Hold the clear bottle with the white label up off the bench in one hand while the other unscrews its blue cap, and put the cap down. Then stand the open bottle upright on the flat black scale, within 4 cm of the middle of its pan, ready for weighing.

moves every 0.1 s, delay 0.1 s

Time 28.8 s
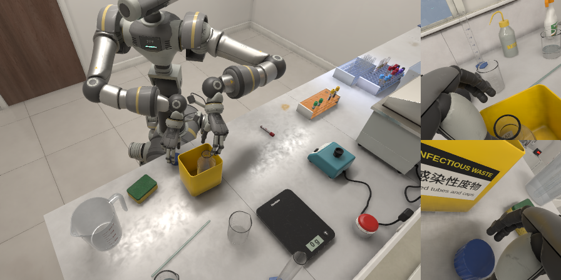C548 R467701418503600497473497404065t512501604i520578606m506578605r491534555l482533550e393653451 L500674398471590467448514584060t513497604i520425605m505424605r492467556l483467550e564647481

R482469519489500490500e467485499 L498519497t500498500i500501500m500502500
R479470523487500489500e466475499 L499516500t500494500i500504500m500505500
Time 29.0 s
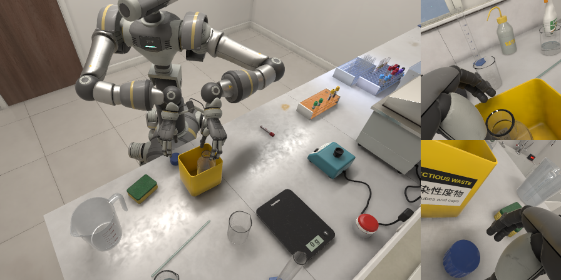C548 R464695422511599488473491404065t512501604i520578606m506578605r491534556l482533550e385650451 L500679397471590467448514584059t513497604i520425605m505424605r492467556l483467550e563648481

R479470523487500488500e467477502 L500513500t500491500i500508500m500508500
R481473521489500489500e471483504 L500508500t500489500i500510500m500510500
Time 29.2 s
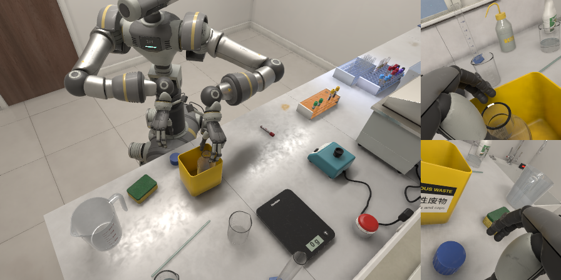C548 R459688426520595478472484405065t512501604i520578606m506578605r491534556l482533550e378645451 L500682397471590467448514584051t513492604i520428605m505428605r492467556l483467550e563649481

R483477519490500490500e478480503 Lt500488500i500511500m500511500
R488482514492500493500e485482502 Lt500489500i500511500m500512500
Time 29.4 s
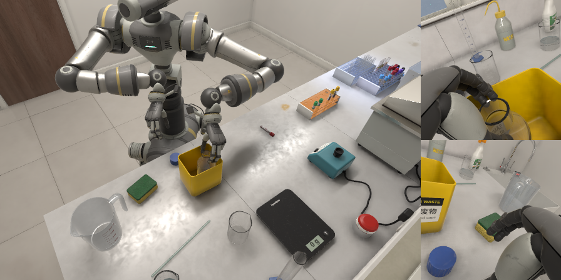C548 R455682430528591470470479407065t512501604i520578606m506578605r491534556l482533550e372640451 L500682397471590467448514584038t513486604i520435605m505435605r492467556l483467550e563650481

R492488510495500495500e491485502 Lt500490500i500512500m500512500
R496494505e496490501 Lt500501500i500501500m500504500
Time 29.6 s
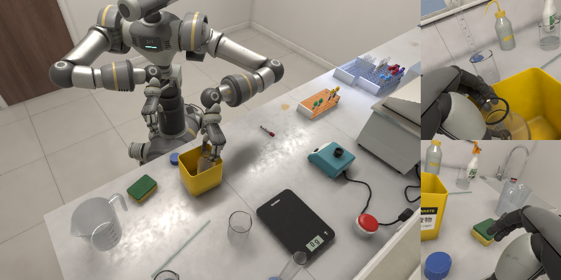C548 R454679432531589466469476408065t512501604i520578606m506578605r491534556l482533550e370637452 L500682397471590467448514584032t513484605i520439606m505439606r492467556l483467550e563649481

R499498502499500500500 Lt501485496i499507498m500505497r500500499l500500499
Lt503467488i498514495m500512494r500500497l500500498
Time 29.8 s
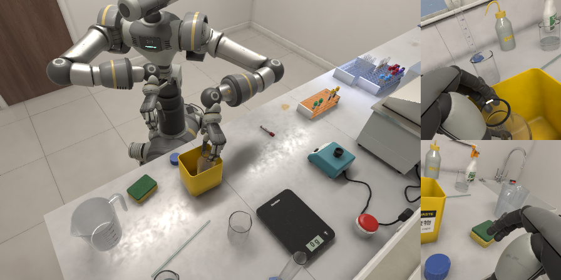C548 R453679433532588466469475408065t512501604i520578606m506578605r491534556l482533550e370636452 L500682397471590467448514584032t513485605i520439606m505440606r492467556l483467550e563650481

R500500499500500500500 Lt505456478i497521492m500518491
Lt505459480i497522492l500500498
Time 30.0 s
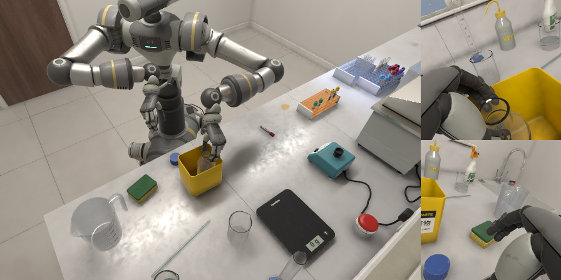C548 R453679433532588466469475408065t512501604i520578606m506578605r491534556l482533550e370636452 L500682397471590467448514584029t513482604i520439605m505440605r492467554l482467549e563650481

L499499500t505458479i497525491m499522490r500500498l501500498
L498493499r500500498
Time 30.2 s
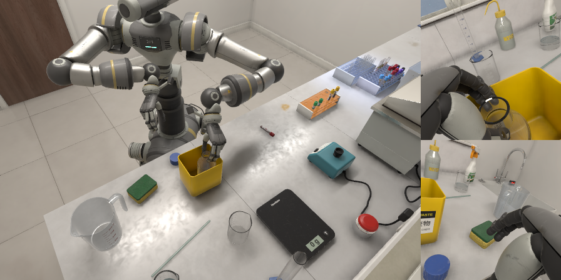C548 R453679433532588466469475408065t512501604i520578606m506578605r491534556l482533550e370636452 L500682397471590467448514584029t513481604i519439605m506440605r492467553l482467548e563650481

L496485497r500500498l501500498
L494477496
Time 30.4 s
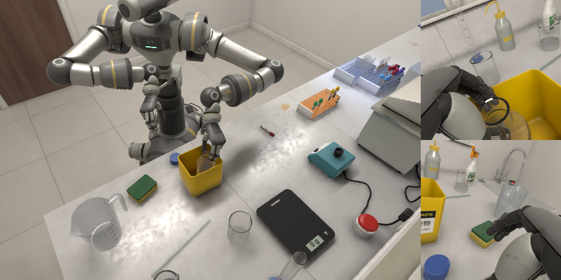C548 R453679433532588466469475408065t512501604i520578606m506578605r491534556l482533550e370636452 L499679397471590467448514584029t513481604i519439605m505440605r492467552l483467547e563649480

L494472496m500521491r500500498l500500498
L495466498e496491491
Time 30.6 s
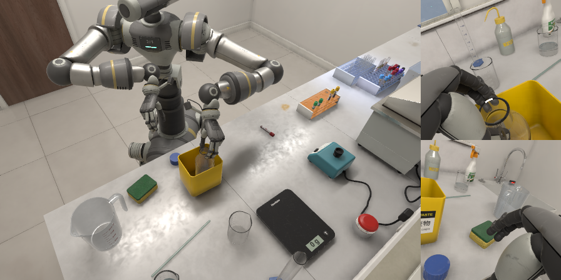C548 R453679433532588466469475408065t512501604i520578606m506578605r491534556l482533550e370636452 L498673396471590467448514584029t513482604i519439605m505440605r492467551l483467546e562649477

L498461499e497488492
L499458500r500499498l500499498e497489492
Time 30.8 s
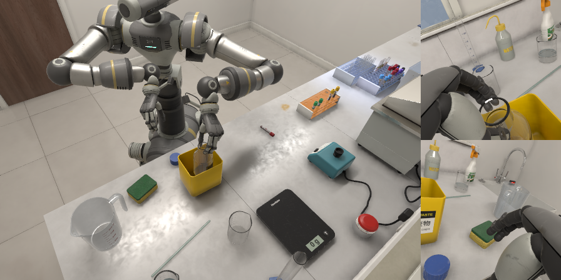C548 R453679433532588466469475408065t512501604i520578606m506578605r491534556l482533550e370636452 L497665395471590467448514584029t512482604i520440605m507440605r492467550l482467545e561646476

L499458499
L499459499500501500500
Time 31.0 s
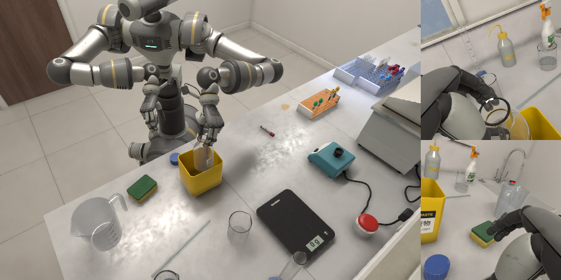C548 R453679433532588466469475408065t512501604i520578606m506578605r491534556l482533550e370636452 L497655395471590467448514584029t512482604i520440605m507440605r492466548l482466544e560644473

L499461500
L499468500i497524492r499499499l500499499
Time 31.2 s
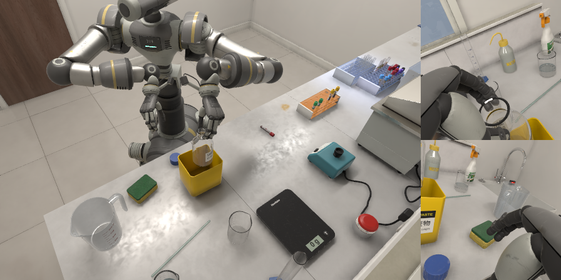C548 R453679433532588466469475408065t512501604i520578606m506578605r491534556l482533550e370636452 L497647395471590467448514584029t512482604i520440605m507440605r492466548l482466543e558642471

L499477500
L500488500
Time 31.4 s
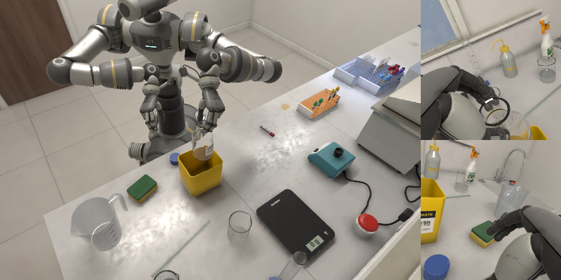C548 R453679433532588466469475408065t512501604i520578606m506578605r491534556l482533550e370636452 L496642395471590467448514585029t512482604i520440605m507440605r492465547l482465543e557641469

Lt507458478r500499499
hold
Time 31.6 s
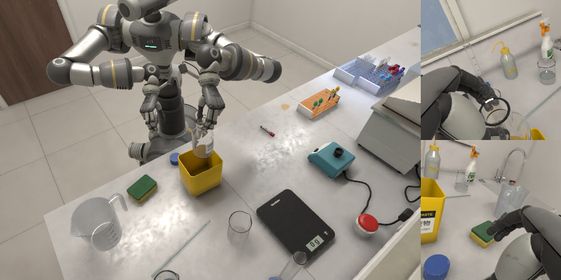C548 R453679433532588466469475408065t512501604i520578606m506578605r491534556l482533550e370636452 L497641395471590467448514584029t512482604i520440606m507440605r491465547l482465542e557641469

hold
L506500496500499500500
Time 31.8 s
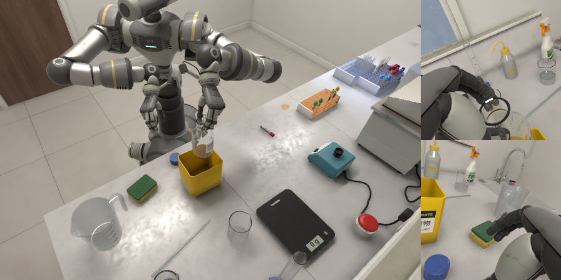C548 R453679433532588466469475408065t512501604i520578606m506578605r491534556l482533550e370636452 L497641395471590467448514584029t513482604i520440606m507440605r492465547l482465542e557641469

L514499492500497500500
L524499487500496501500
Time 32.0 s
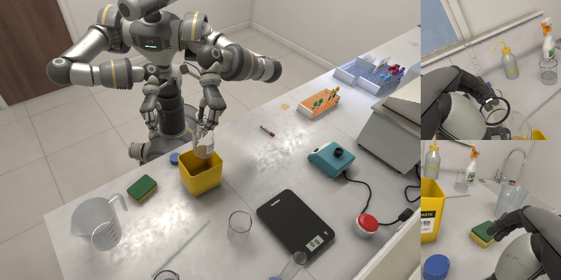C548 R453679433532588466469475408065t512501604i520578606m506578605r491534556l482533550e370636452 L499641393471590467447514583029t513482604i520440606m507440605r492465547l482465542e558641470

L531499483500495501500
L537500480500495500500
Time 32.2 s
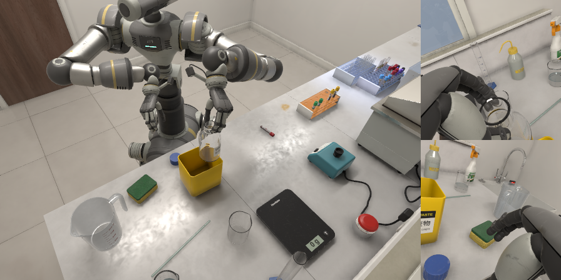C548 R453679433532588466469475408065t512501604i520578606m506578605r491534556l482533550e370636452 L506641390472590466443513581029t513482604i520440606m507440605r492465547l482465542e559641471

L541501477500494500500e506496508
L542504476500493501500
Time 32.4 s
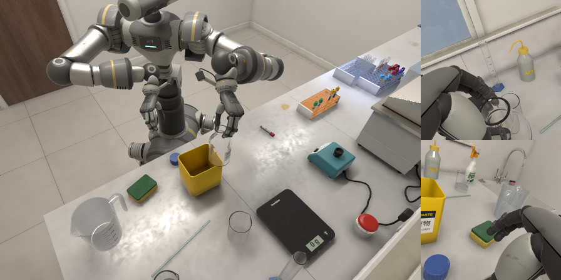C548 R453679433532588466469475408065t512501604i520578606m506578605r491534556l482533550e370636452 L515641385473590465440513579029t513482604i520440606m507440605r492465547l482465542e560640473

L542506476500493501500
L541511477501494500500
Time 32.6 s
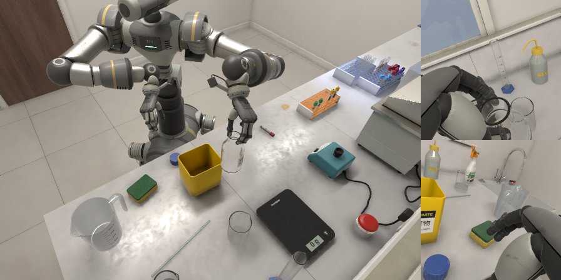C548 R453679433532588466469475408065t512501604i520578606m506578605r491534556l482533550e370636452 L525643379474590464436512576029t513482604i520440606m507440605r492465547l482465542e561640474

L541514478500494500500
L539518478500494500500
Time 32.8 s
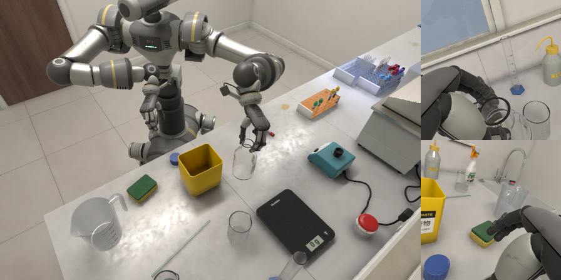C548 R453679433532588466469475408065t512501604i520578606m506578605r491534556l482533550e370636452 L534646374476590463432512573029t513482604i520440606m507440605r492465547l482465542e561641474

L538521479500494500500
L536524479500494500500
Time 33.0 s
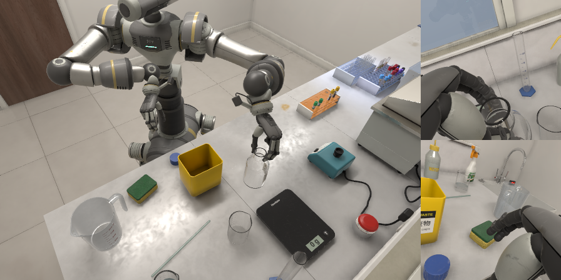C548 R453679433532588466469475408065t512501604i520578606m506578605r491534556l482533550e370636452 L543651369477590463429511570029t513482604i520440606m507440605r492465547l482465542e560642474

L536525480500494501500
L535526480500495501500e494505492
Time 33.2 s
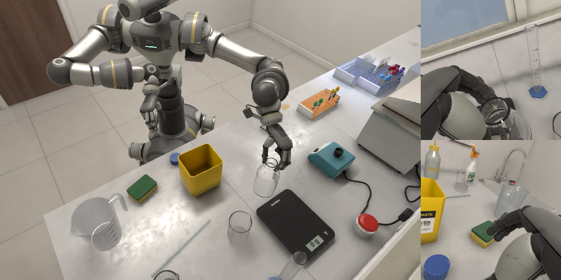C548 R453679433532588466469475408065t512501604i520578606m506578605r491534556l482533550e370636452 L551656365478590462426511567029t513482604i520440606m507440605r492465547l482465542e559644472

L535526480500495500500e492504490
L533525481500495500500t506458478m497522490r500499500e490505488
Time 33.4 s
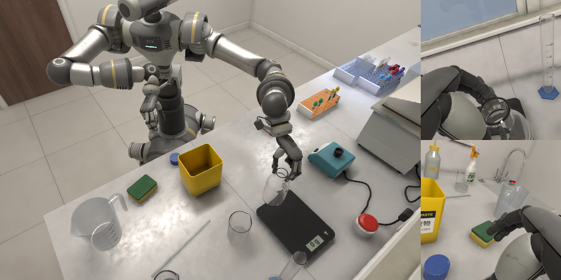C548 R453679433532588466469475408065t512501604i520578606m506578605r491534556l482533550e370636452 L559663360480590461424510564029t513482604i520440606m507440605r492465547l482465542e557645470

L530523483500495500500
L523520487500496500500
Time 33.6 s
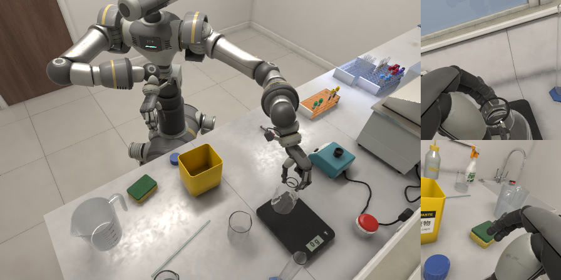C548 R453679433532588466469475408065t512501604i520578606m506578605r491534556l482533550e370636452 L566668357481590461421510561029t514482604i518439606m502441605r492464547l482465542e555646467

L516517491i499525491m502519492
L510516495500498500500
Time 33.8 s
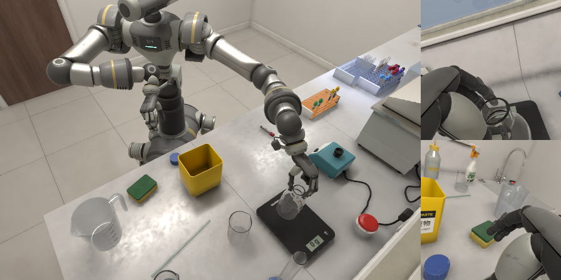C548 R453679433532588466469475408065t512501604i520578606m506578605r491534556l482533550e370636452 L570672354481590461420510560028t516482604i518439606m502442605r492464547l482465542e553647464

L506515497
L504514498
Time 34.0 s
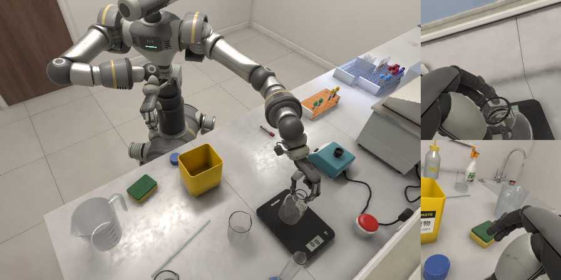C548 R453679433532588466469475408065t512501604i520578606m506578605r491534556l482533550e370636452 L571676354482590460420509559028t516482604i522439606m505441605r492464547l482465542e552648463

L503513499
L501507499
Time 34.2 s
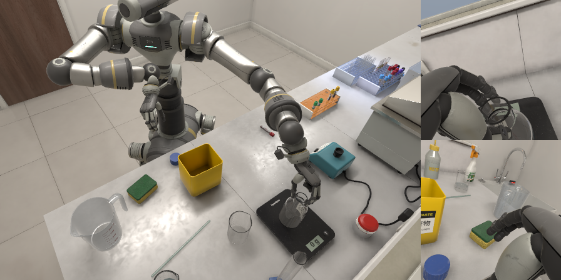C548 R453679433532588466469475408065t512501604i520578606m506578605r491534556l482533550e370636452 L572679353482590460420510559028t515482604i522440606m505441605r492464547l482465542e551649463

Lt503458479i496523492m499520491
hold
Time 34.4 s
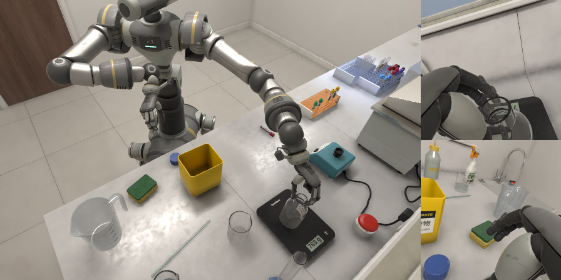C548 R453679433532588466469475408065t512501604i520578606m506578605r491534556l482533550e370636452 L572679353482590460420510559028t515482604i522440606m504441605r492464547l482465542e551649463

hold
hold
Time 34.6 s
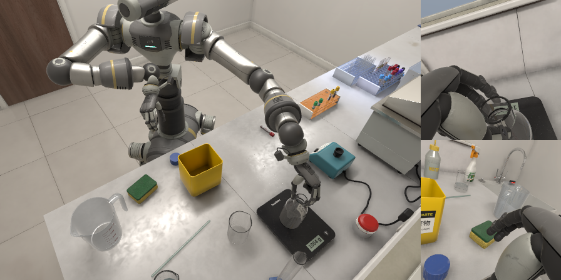C548 R453679433532588466469475408065t512501604i520578606m506578605r491534556l482533550e370636452 L572679353482590460420510559028t515481604i523440606m502442605r492464547l482465542e551649463

Lt501467487i496518495m502514495
L500501501t500488498i498506499m501505499
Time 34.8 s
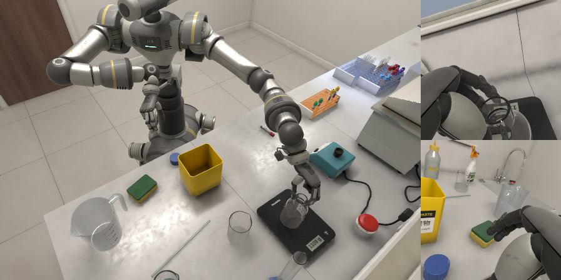C548 R453679433532588466469475408065t512501604i520578606m506578605r491534556l482533550e370636452 L572679353482590460420510559028t515481604i523440606m502442605r492464547l482465542e551649463

Lt500501500i500499500m501500500
Li500499500m500499500
